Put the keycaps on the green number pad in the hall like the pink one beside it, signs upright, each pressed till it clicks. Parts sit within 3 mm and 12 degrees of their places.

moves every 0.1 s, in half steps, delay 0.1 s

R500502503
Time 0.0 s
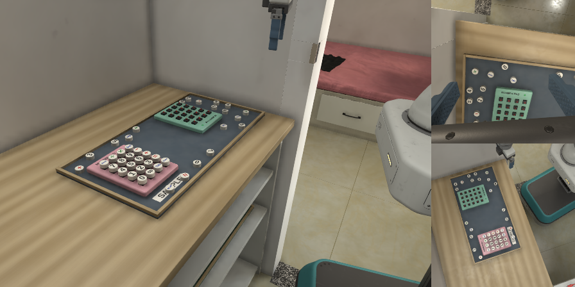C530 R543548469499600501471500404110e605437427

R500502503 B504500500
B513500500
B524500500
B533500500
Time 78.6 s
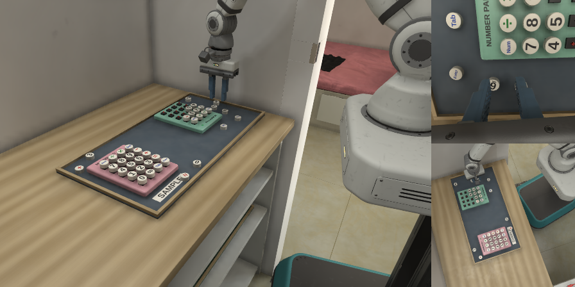C530 R509600497500600500407500538030e550467466

R517542508500458500500
R506528503500480500500
hold
hold
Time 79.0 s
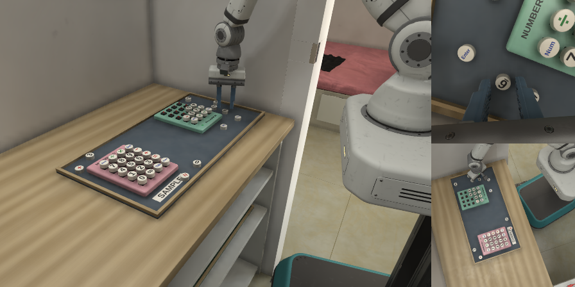C530 R514608499500600500400500505030e549471470

hold
R502510504
R502518504
R502520504
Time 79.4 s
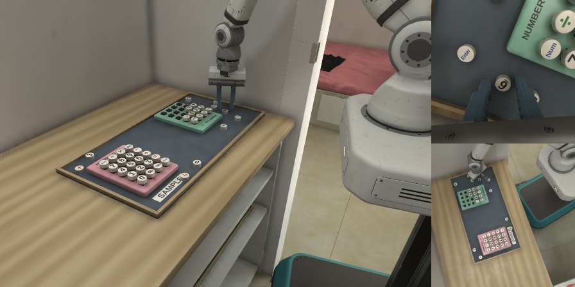C530 R514608499500600500400500505030e549471470

R500516503500500500470
hold
hold
R500504503
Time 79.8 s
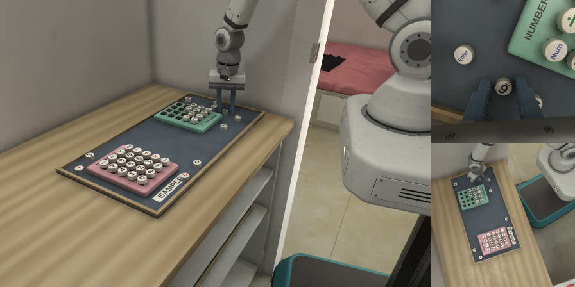C530 R514611499500600500400500505027e548473471

hold
hold
R499500501500502500500
R497478500500510500500
R491454498500524500500
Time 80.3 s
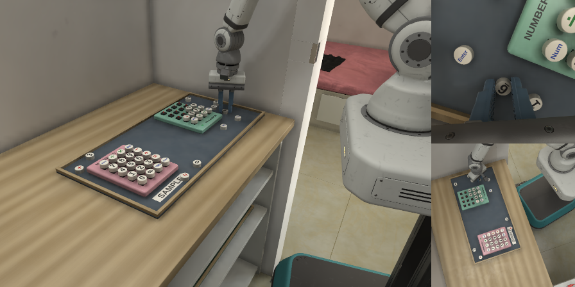C530 R514611499500600500400500505019e548473471

R472436489500550500500
R451436477500578500500
R422448465500592500500
R403464456500596500500
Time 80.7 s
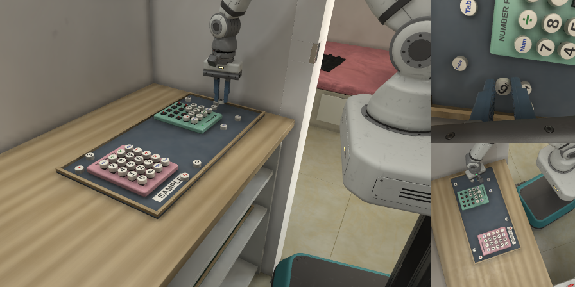C530 R509600497500600500407500536019e550466465

R391486451500596500500
R394506450500594500500
R414514461500580500500
R442514475500560500500
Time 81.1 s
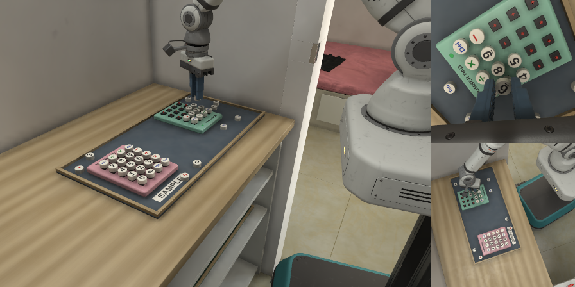C530 R488595487500600500449500586019e541469457

R472508489499532501500
R491504498499512501500
hold
hold
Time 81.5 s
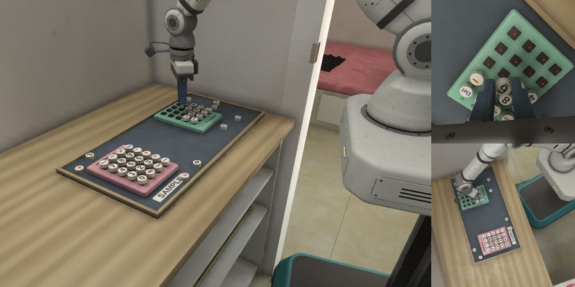C530 R480597483500600500474500597019e537472455

hold
R501526501
R501548501
R501550501
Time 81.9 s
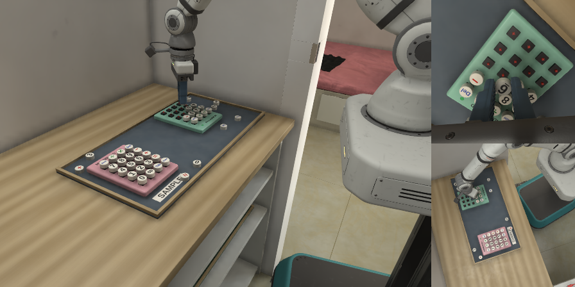C530 R480598483500600500474500597019e537473456

R500532503501500501500
R501514501
R501508501500500500510
R500506503500500500509
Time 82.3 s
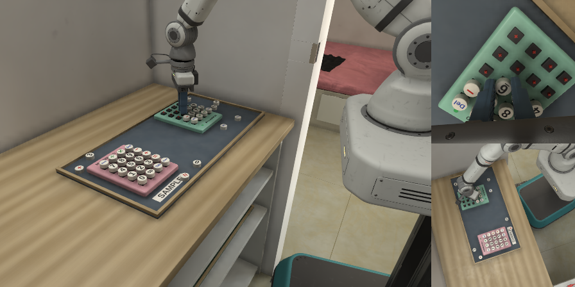C530 R480605483500600500474500597019e534477457

hold
R501502501
R501498501
R503488503
